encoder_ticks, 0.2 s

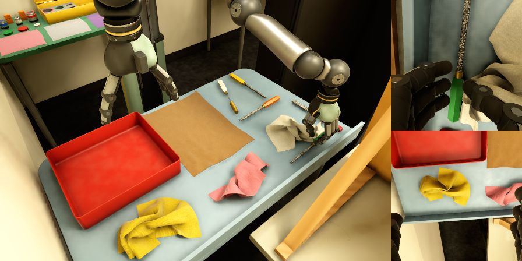R joints 128 43 -129 98 -74 25 50, 548 -308 363, 0 0 -100, 0 100 0, 126, tips 0 -75 145, 23 74 147, 0 74 147, -23 74 147. L joints 49 -9 12 35 48 -70 -45, 705 225 56, 10 0 -99, -99 -7 -10, 13, tips 0 16 145, 23 -14 146, 0 -14 147, -23 -14 147. Torso joints 841. Base. Camera 974 -470 714, -58 41 -70, 60 80 -2
3499,2532,575,3168,1207,2328,2616,126,0,-75,145,23,74,147,0,74,147,-23,74,147,2610,1941,2181,2441,2597,1249,1538,13,0,16,145,23,-14,146,0,-14,147,-23,-14,147,841,0,0,2048

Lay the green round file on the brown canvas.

3499,2532,575,3168,1207,2328,2616,126,0,-75,145,23,74,147,0,74,147,-23,74,147,2615,1943,2188,2427,2583,1259,1548,24,0,23,145,23,-21,146,0,-21,147,-23,-22,147,841,0,0,2048
